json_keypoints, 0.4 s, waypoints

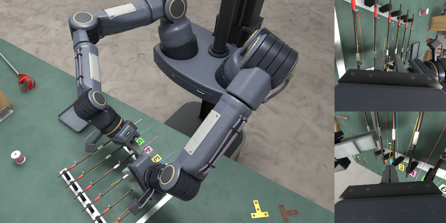R 536 99 868, -17 68 -71, -5 -73 -68, 1. L 614 120 886, 9 -69 -71, -9 -72 69, 24. Camera 788 397 1579, -48 -39 -79, -64 76 1
{"right": {"points": [556.9, 17.1, 953.8, 536.8, 106.7, 875.7, 535.7, 91.1, 861.0]}, "left": {"points": [603.4, 203.6, 971.5, 612.3, 104.5, 900.9, 616.4, 136.2, 870.6]}}

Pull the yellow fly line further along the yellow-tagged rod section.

{"right": {"points": [562.5, 17.9, 952.6, 542.5, 108.7, 875.7, 541.3, 90.6, 858.6]}, "left": {"points": [603.4, 197.4, 964.4, 612.8, 102.7, 889.6, 615.8, 125.6, 867.8]}}
